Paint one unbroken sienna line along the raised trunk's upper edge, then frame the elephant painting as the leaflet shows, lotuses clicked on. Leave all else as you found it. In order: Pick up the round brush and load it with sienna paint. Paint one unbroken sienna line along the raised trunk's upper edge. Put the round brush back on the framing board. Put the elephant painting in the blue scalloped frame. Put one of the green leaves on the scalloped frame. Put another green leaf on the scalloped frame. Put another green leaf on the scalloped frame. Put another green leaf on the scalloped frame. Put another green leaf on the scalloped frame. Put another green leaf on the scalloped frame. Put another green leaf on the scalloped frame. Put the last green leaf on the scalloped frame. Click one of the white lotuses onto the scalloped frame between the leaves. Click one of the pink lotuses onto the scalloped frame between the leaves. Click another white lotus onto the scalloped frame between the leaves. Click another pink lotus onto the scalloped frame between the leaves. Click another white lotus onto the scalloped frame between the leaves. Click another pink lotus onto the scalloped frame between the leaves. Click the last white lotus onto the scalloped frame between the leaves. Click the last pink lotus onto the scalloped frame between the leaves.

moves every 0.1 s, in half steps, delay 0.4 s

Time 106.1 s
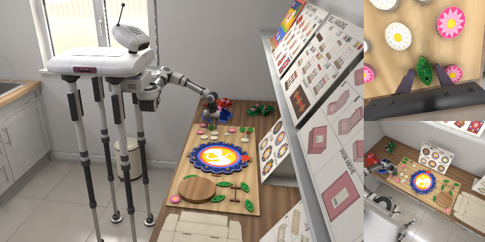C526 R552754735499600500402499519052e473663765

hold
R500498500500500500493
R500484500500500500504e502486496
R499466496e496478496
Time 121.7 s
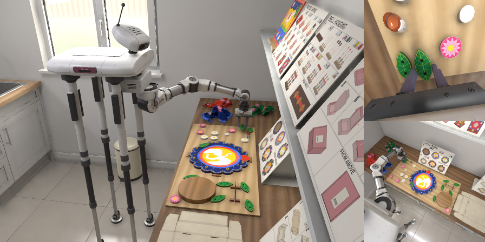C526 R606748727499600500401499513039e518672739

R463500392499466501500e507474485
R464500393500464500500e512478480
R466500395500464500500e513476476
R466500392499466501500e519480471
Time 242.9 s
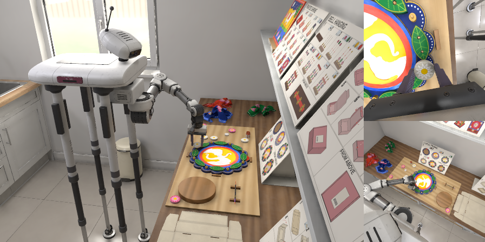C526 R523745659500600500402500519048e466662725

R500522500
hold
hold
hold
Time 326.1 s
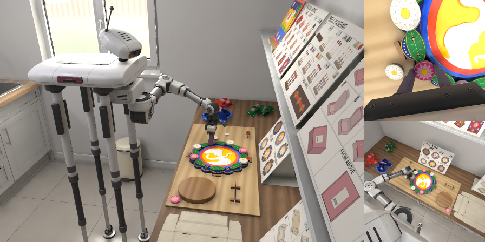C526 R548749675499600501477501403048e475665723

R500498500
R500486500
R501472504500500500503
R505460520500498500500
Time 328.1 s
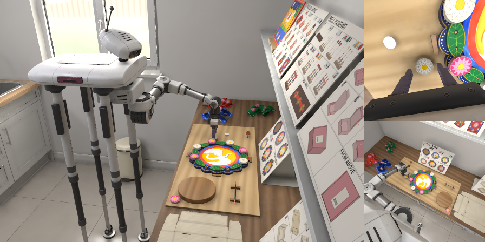C526 R553748696499600500481500402062e470667725

hold
hold
hold
hold
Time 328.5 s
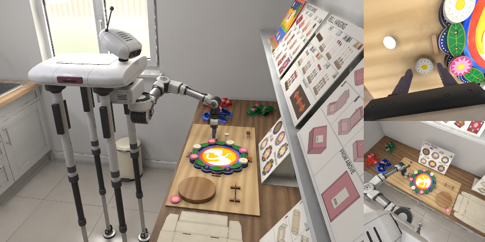C526 R553748696499600500481500402062e470667725

hold
hold
hold
hold
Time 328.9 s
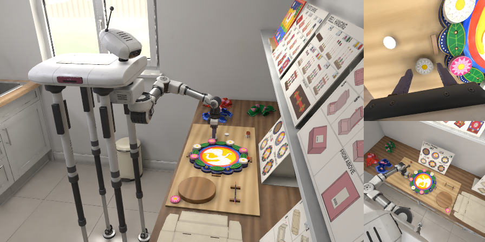C526 R553748696499600500481500402062e470667725

hold
R500502500
R499512499
R497524500
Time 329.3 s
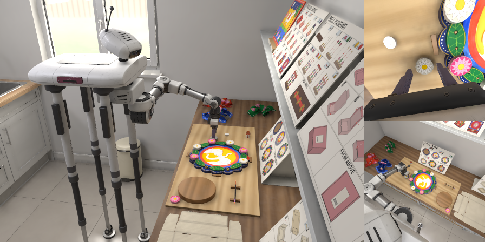C526 R553748696499600500481500402062e470667725

R497530500
R499528501
R500518500
hold
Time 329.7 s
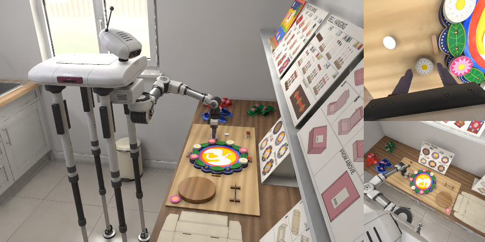C526 R553749696499600500481500402062e470668725

hold
R500500500500500500460
R500500500500500500460
R500500500500500500460
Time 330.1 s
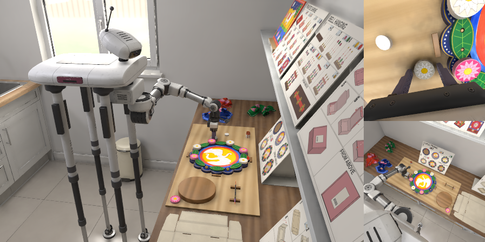C526 R553754696499600500481500402062e471671725

hold
R500500500500500500460
R500500500500500500490
R500496500500500500490
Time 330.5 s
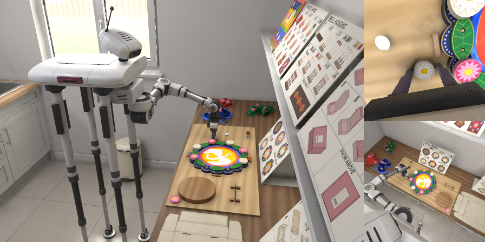C526 R553754696499600500481500402062e471671725

R500482500500500500490e499484499
R499462496e497472497
R496444476
R491440450
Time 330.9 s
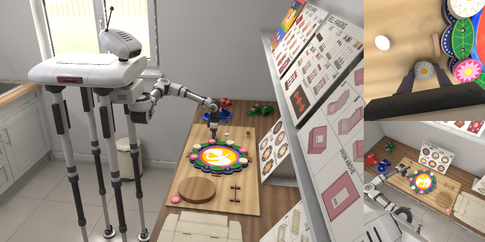C526 R553754696499600500481500402049e471671725

R485460420
R480484398e523480489
R477498386e531482487
R477500386e537484484
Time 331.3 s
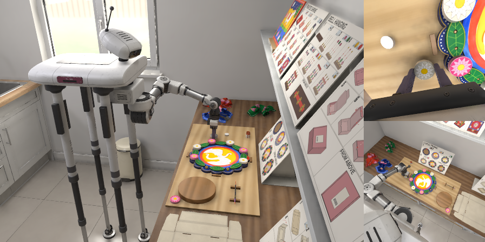C526 R553747694499600500481500402049e470666724

R477500386
R477500386
R477500386e559496472
R477500386e564496466
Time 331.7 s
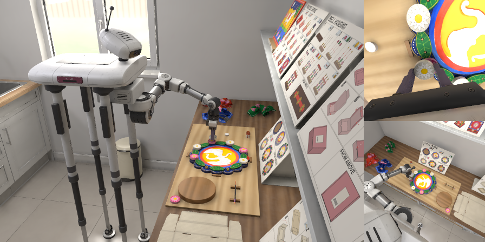C526 R548742673499600501481501402049e476661721

R477500386e567494461
R477500386e570500455
R477500386e573500447
R477500386e575500439
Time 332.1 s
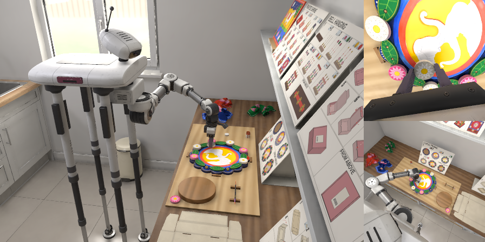C526 R544742653499600501481501402049e485661717

R478500391e574502432
R478504399e567504434
R483512422
R490518449
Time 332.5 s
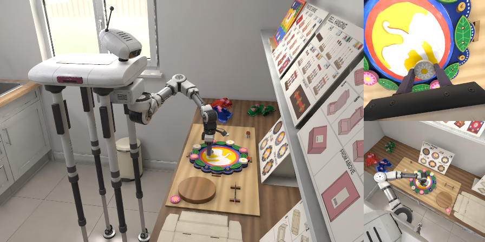C526 R538742627499600501481501402049e503660704

R496514476
hold
hold
hold
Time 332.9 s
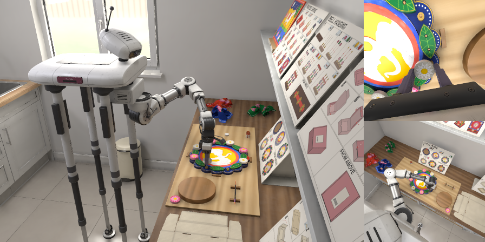C526 R535743610500600501481501402049e513661694

hold
hold
hold
hold
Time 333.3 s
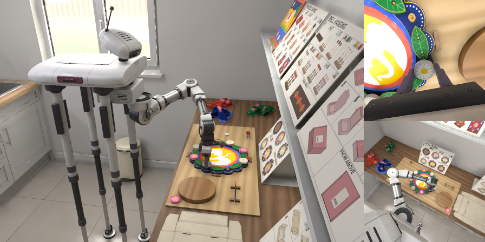C526 R534745607500600501481501402049e515662692

hold
hold
hold
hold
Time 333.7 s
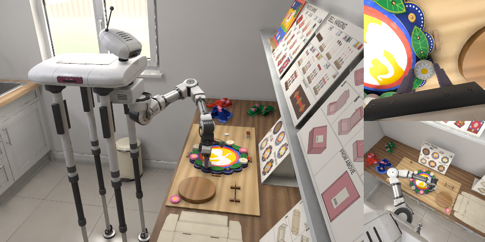C526 R534745607499600501481500402049e515662692

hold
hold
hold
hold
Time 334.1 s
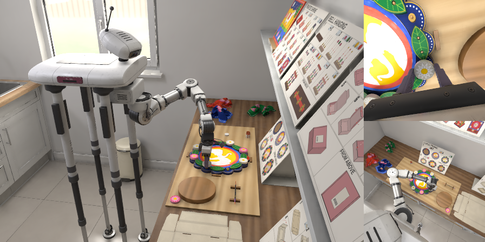C526 R534745607499600501481500402049e515662692

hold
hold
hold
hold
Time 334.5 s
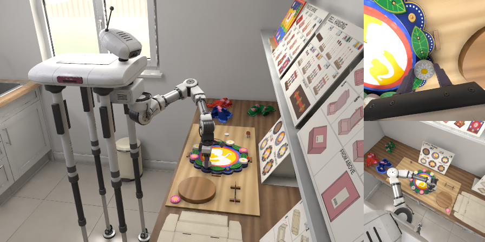C526 R534745607500600501481500402049e515662692

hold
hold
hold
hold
